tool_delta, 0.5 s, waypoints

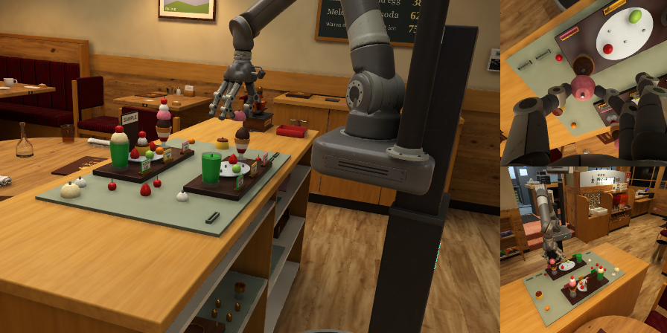R -22 243 1458, 0 100 -1, -73 -1 -68, 38, tips 0 -33 176, 30 99 175, 0 29 178, -30 95 176. Base. Camera 444, 2 29 96, 100 -7 0

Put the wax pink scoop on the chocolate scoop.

R518500505501499500485t500510497i500500500m500484495r500500500 B500500500
